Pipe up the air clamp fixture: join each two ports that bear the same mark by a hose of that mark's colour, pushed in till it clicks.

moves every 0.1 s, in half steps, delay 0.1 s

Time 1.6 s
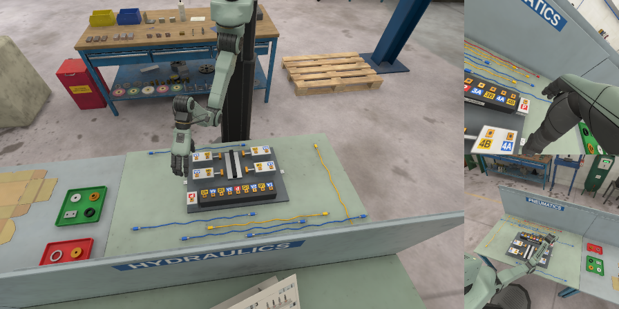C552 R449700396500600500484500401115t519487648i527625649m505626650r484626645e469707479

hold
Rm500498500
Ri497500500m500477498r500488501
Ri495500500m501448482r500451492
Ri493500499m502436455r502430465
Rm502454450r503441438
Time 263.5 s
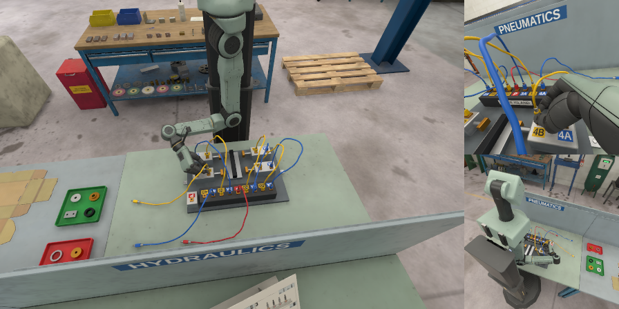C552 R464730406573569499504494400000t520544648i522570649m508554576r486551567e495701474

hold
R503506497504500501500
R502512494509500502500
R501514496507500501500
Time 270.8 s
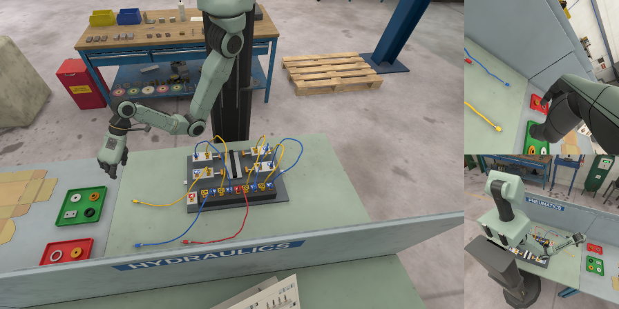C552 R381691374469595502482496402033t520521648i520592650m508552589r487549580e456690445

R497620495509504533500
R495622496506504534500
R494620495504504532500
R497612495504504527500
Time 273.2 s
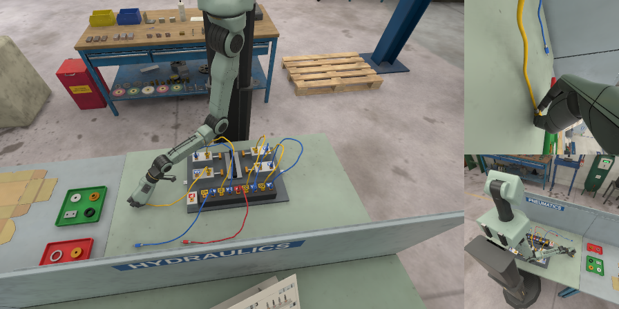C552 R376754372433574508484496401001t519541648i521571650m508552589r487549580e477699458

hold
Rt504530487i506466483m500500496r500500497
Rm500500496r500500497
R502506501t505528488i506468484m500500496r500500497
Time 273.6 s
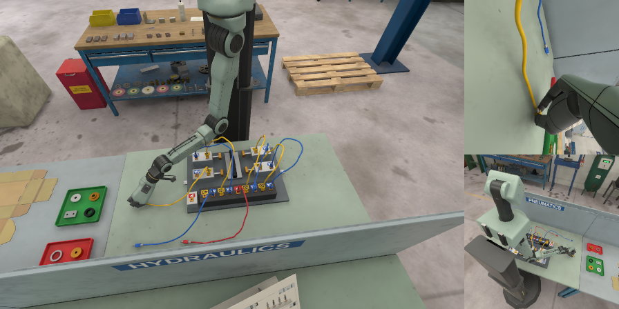C552 R376754372433574508484495401000t518544647i522570650m508553584r487549575e477699458

Rt506526489i506470486m500500496r500501497
Rt506525490i505472487m500500496r500501497
Rt506524491i505473488r500501497
R502492501t507532486i507465483m500501497r500501497
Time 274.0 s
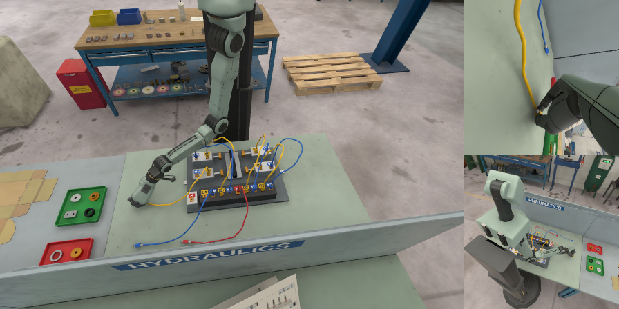C552 R376754372433574508484495401000t518543647i522569650m508553579r487550571e477699458

R502470501501500496500t507534485i507463481
R503438500499500489500t506531486i506466483m500501498r500501498
R507410498498500480500t506525490i505473487m500501498r500501498
R513396497496500473500t506522492i504475490r500501498
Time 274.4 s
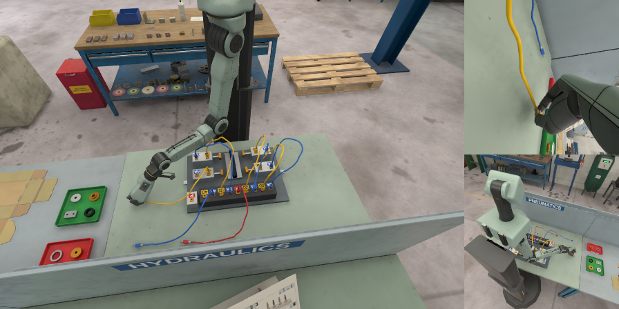C552 R377745372438578507484496401000t518543647i522569650m508554576r486551568e476699457

R515392497495500465500t506526490i505472487r500501499
R525396495496500461500t506531487i506467484
R545406490495500456500t507534484i507464481
R568428487494500451500t507535484i506463480r500500501
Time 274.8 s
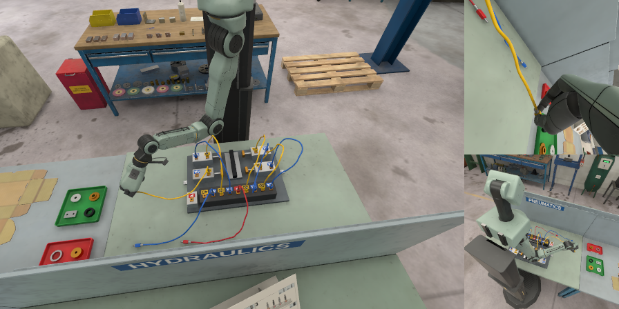C552 R383722371460591504483497401000t518543648i523569650m508555575r486552567e468696452

R591460485494502451500
R606486482493502452500i507464481m500500501
R615498481494500451500
R613500480493500450500
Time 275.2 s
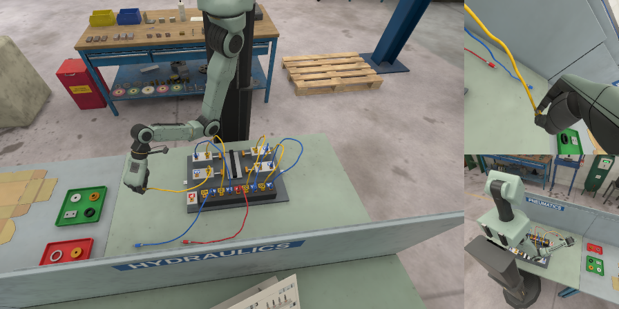C552 R405715367494600499481497402000t518543648i522569650m508555575r486552567e468696450

R610502480493500450500
R611504486493500450500
R612504500491500448500
R612504515491502445500
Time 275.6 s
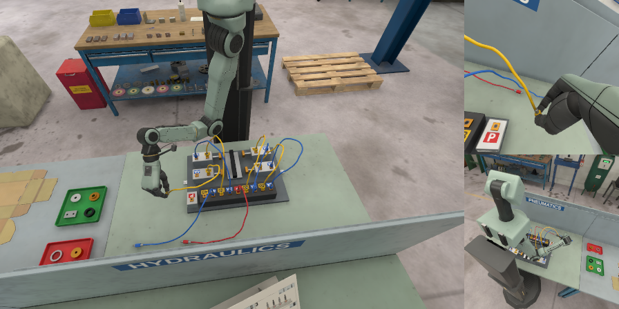C552 R431715363531595493481499402000t518543648i522569650m508555576r486552567e473697454

R611504530491502445500t509535484
R603512539491500448500
R587532536492500454500
R566548527494502464500
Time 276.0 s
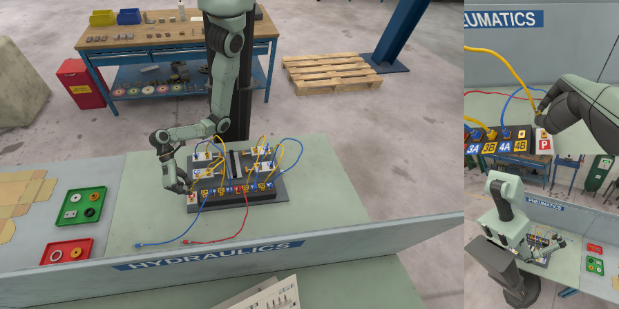C552 R456717370563576487480500402000t518543648i522569650m508555576r486552567e484700465

R538550514497500479500t508534484i507465481
R512540505t508528488i506471486m500500499r500500499
R500522500t507521493i504478491
Rt506515495i503484494
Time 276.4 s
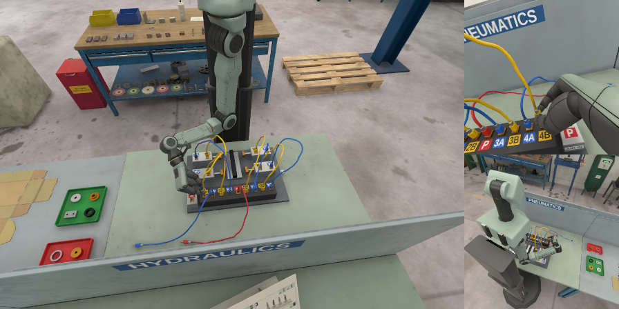C552 R463726372573567485480500402000t519543648i522569650m508555575r486552567e488701468

hold
hold
Rt503516495
hold
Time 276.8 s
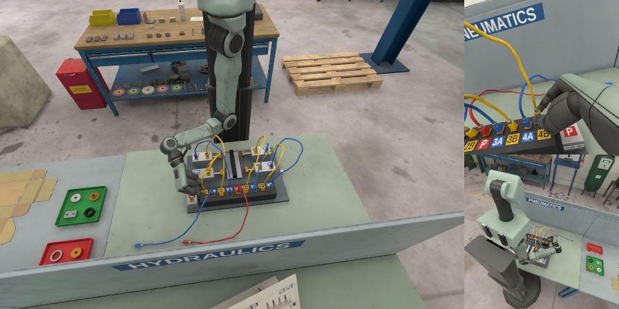C552 R463726372573567485480500402001t521542648i522569650m508555575r486552567e488701468

R500502500
R497510500495500503500
R496520499492502506500
R497518500495502503500
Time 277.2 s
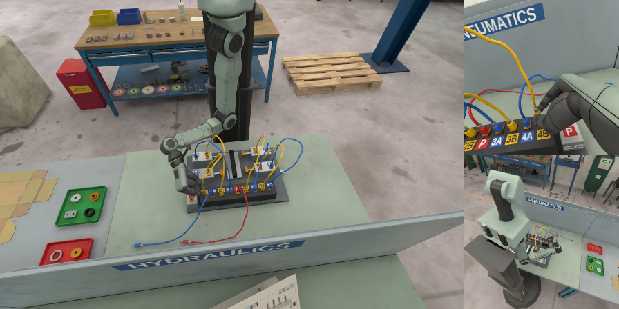C552 R463728372572568483480497402001t521542648i522569650m508555575r486552567e489701469

R500514500
R500514500
R502516501t501516495m500500501r500500501
R503516503t501520493i503480492
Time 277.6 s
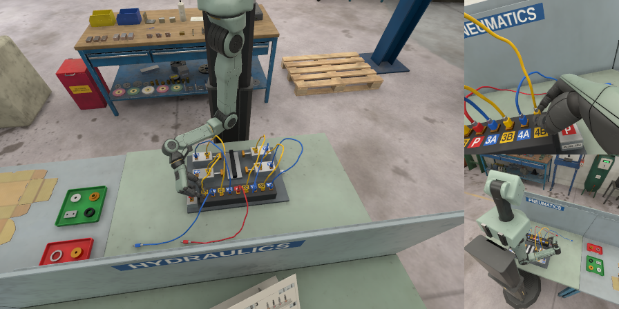C552 R462730372571568481479495402001t523542648i522569650m508555575r486552567e489701469

Rt500523491i504476489
Rt502527489i505472487
Rt502530487i505469485
Rt503534485i506465482
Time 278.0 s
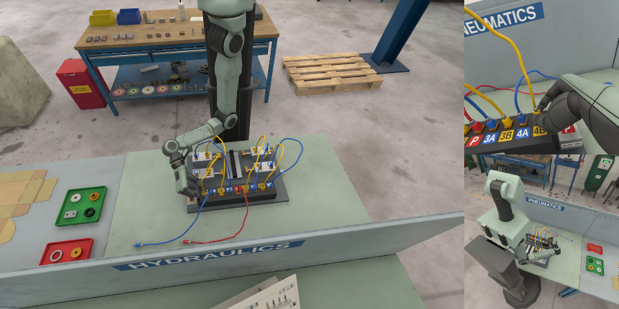C552 R462731372571568481479495402000t522542648i522569650m508555576r486552567e489701470

Rt503535483i507464481
R505514504
R508522506t503535484
R509526511
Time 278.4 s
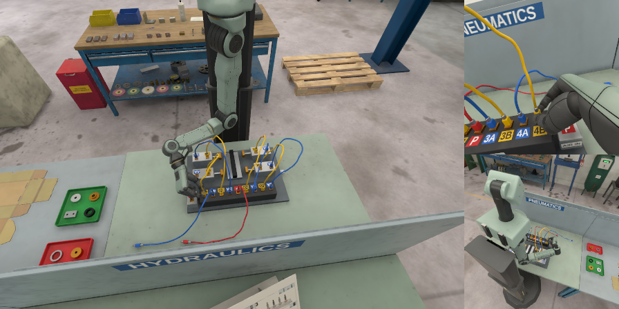C552 R462732372571568481479495402000t522543648i522569650m508555576r486552567e489701470

R511528512
R514530509
R515528504
R513524503
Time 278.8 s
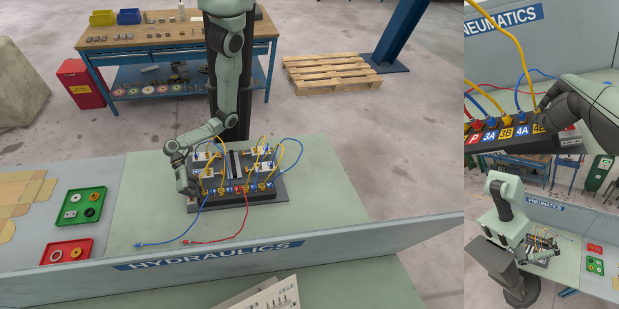C552 R462733373571568480479494403000t523545647i523571650m508555576r486552567e490701470

R510524503
R507526504
R506526508
R508526509504498501500
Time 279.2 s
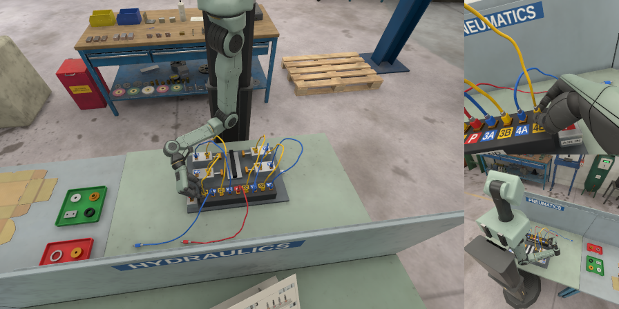C552 R462734373571568480479494402000t524545647i523571650m508555576r486552567e489701470

R512526507
R512524507
hold
hold
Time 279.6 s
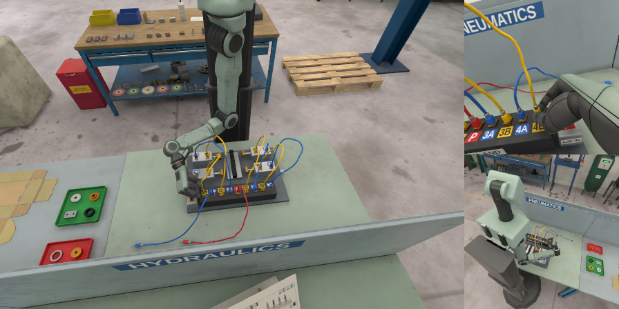C552 R462734373571568480479494402000t524546647i523572650m508555576r486552567e490701470

hold
R506512502
R502500501
R502498501
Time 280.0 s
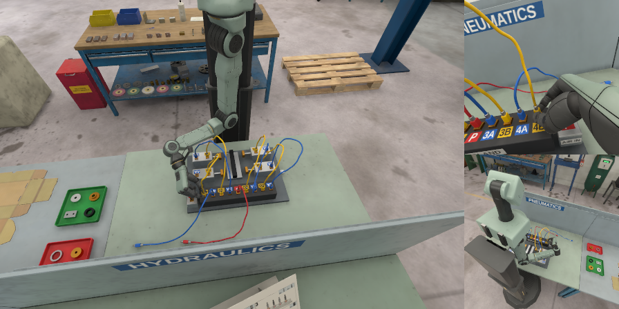C552 R462733373571568481479495402000t523546647i522571650m508555576r486552567e489701470

R502496501
hold
hold
R499500502t502525489i505470487
Rt500509497i501489497
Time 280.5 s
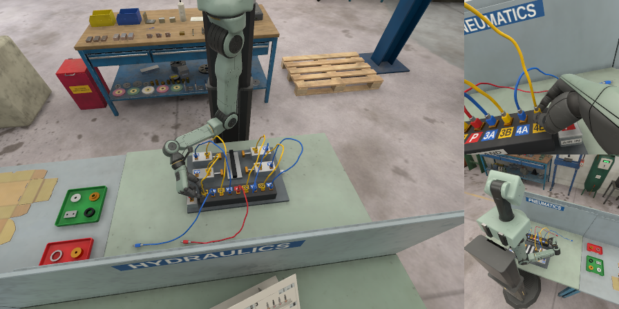C552 R462733373571568482479496402000t523545647i522571650m508555576r486552567e489701470

R497498503t500499500i500501500
R492494504
R483486504t500499500
R476478506t500499500i500499500
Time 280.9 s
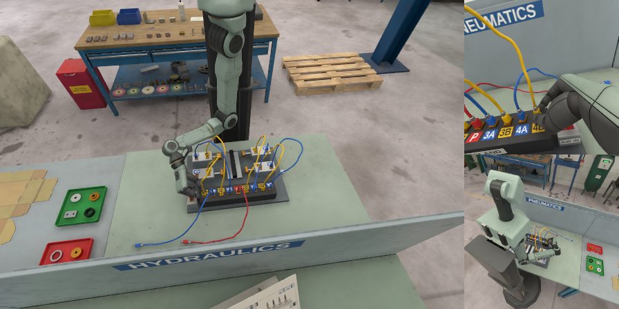C552 R461732373571568482480496402001t523544647i522574651m508555576r486552567e488701469

R475468508500500503500t500497500i500501499
R472456508501498506500t499492501i499506500m500500502r500498504
R471434507504498514500t498488501i499509499m500498508r500497507
R469410503505498522500t498487501i498511500m500499505r500497508
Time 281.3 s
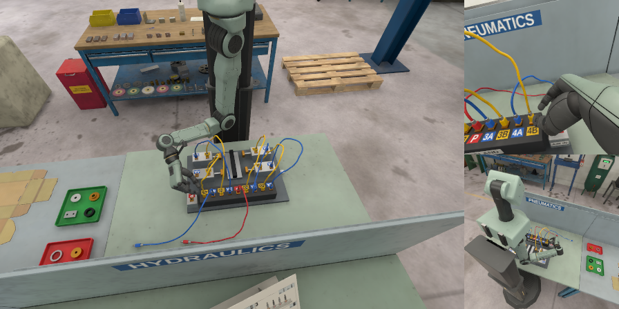C552 R454721375567572483480495402010t522537648i521579650m508554579r487550571e485701467

R475390495506494531500t498487501i498511500m500499508r500499507
R479386488508494538500t499488500i499510500m499501504r500500505
R464406468508494543500i500506500m499501504
R445434447508492546500m500500503r500500502
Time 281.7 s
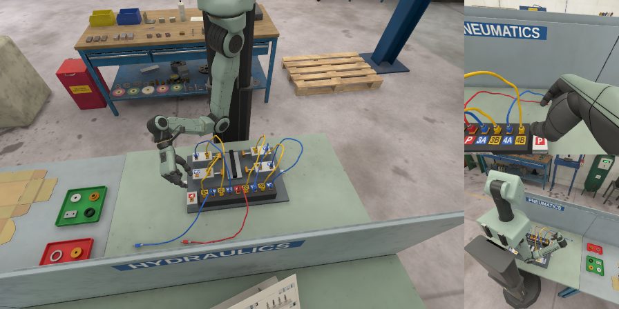C552 R447699372544589489485495401031t520522648i520591650m508554586r487549579e475698457

R428464430507492545500m500500502
R420488421505494544500m500500502
R419500416504496542500m500499502
R421500416501496543500
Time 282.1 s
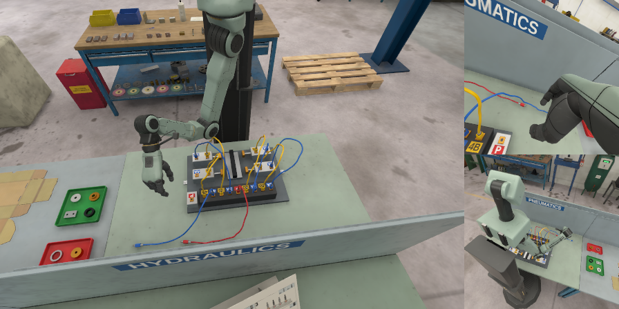C552 R428695356513599496491497400033t520521648i520592650m508553589r487549580e464692440

R421500416501494543500
R423504415501494543500
R424510413501496543500
R429522417500496544500
